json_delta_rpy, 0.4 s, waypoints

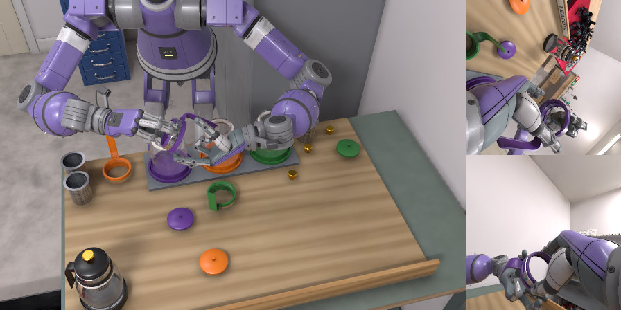R 520 68 307, 1 87 -49, 50 42 76, 69, tips 15 6 125, 23 91 128, 6 90 125, -10 42 56. L 519 116 281, 1 -87 50, -31 47 83, 96, tips 15 10 124, 24 -102 126, 6 -104 125, -10 -40 65. Base. Camera 1328 247 1125, -67 -2 -74, -3 100 0

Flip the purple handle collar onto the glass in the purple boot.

{"right": {"position": {"x": -28.8, "y": -40.9, "z": 30.0}, "rotation": {"roll": -10.3, "pitch": -0.5, "yaw": 9.7}, "grip": 0.57, "thumb": {"thumb_x": 5.0, "thumb_y": 57.0, "thumb_z": -18.7}, "index": {"index_x": -1.7, "index_y": -19.5, "index_z": 0.2}, "middle": {"middle_x": 0.0, "middle_y": -31.0, "middle_z": -8.0}, "ring": {"ring_x": 0.1, "ring_y": -0.8, "ring_z": 0.5}}, "left": {"position": {"x": -2.1, "y": 70.0, "z": -30.0}, "rotation": {"roll": 8.4, "pitch": -0.2, "yaw": -2.9}, "thumb": {"thumb_x": 0.1, "thumb_y": 0.4, "thumb_z": 0.5}, "index": {"index_x": 0.1, "index_y": -1.5, "index_z": -0.2}, "middle": {"middle_x": -0.1, "middle_y": -0.2, "middle_z": 0.0}, "ring": {"ring_x": 0.1, "ring_y": 0.0, "ring_z": 0.5}}, "base": {"forward": -0.1, "left": -0.1, "turn_left": 0.0}}
